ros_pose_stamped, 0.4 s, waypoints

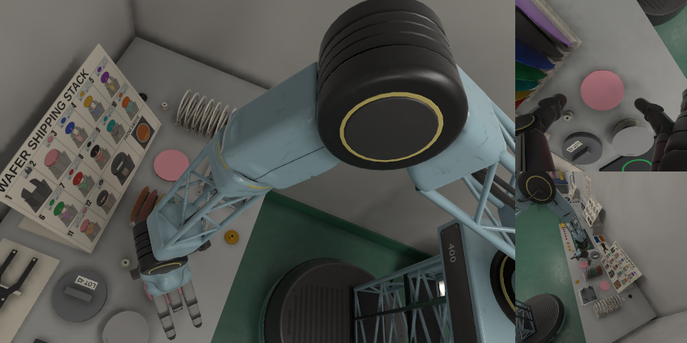R 697 -6 76, -1 0 -100, -50 87 0, 114, tips 0 -70 176, 30 124 157, 0 67 178, -30 124 157. Camera 640 159 1008, -13 -45 -88, -98 -9 19
pose: {position: {x: 0.6970, y: -0.0058, z: 0.0755}, orientation: {x: 0.259, y: -0.966, z: -0.001, w: 0.004}}
gripper: {position: 0.1135}
thumb: {thumb_x: 0.0000, thumb_y: -0.0696, thumb_z: 0.1763}
index: {index_x: 0.0303, index_y: 0.1244, index_z: 0.1571}
middle: {middle_x: 0.0000, middle_y: 0.0673, middle_z: 0.1782}
ring: {ring_x: -0.0303, ring_y: 0.1244, ring_z: 0.1571}

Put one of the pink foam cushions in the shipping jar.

pose: {position: {x: 0.6995, y: 0.0037, z: 0.0168}, orientation: {x: 0.266, y: -0.964, z: -0.003, w: 0.001}}
gripper: {position: 0.1140}
thumb: {thumb_x: 0.0000, thumb_y: -0.0700, thumb_z: 0.1762}
index: {index_x: 0.0303, index_y: 0.1245, index_z: 0.1570}
middle: {middle_x: 0.0000, middle_y: 0.0676, middle_z: 0.1781}
ring: {ring_x: -0.0303, ring_y: 0.1245, ring_z: 0.1570}
